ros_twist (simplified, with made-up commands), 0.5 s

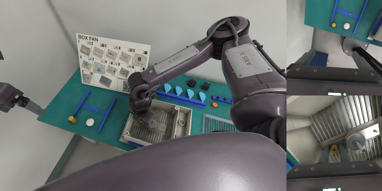R 341 -86 40, 0 0 -100, -82 -57 0, 28. L 400 287 298, 0 -1 -100, -42 -91 0, 110. Base. Camera 121 -21 649, 51 -17 -85, -32 -95 0

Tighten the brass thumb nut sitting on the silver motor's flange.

right_twist: {linear: {x: -0.002, y: -0.001, z: -0.001}, angular: {x: 0.00, y: -0.01, z: 2.13}}
right_gripper: {position: 0.028}
left_twist: {linear: {x: 0.000, y: 0.000, z: 0.000}, angular: {x: 0.00, y: 0.00, z: 0.00}}
left_gripper: {position: 0.110}
cmd_vel: {linear: {x: 0.000, y: 0.000}, angular: {z: 0.000}}
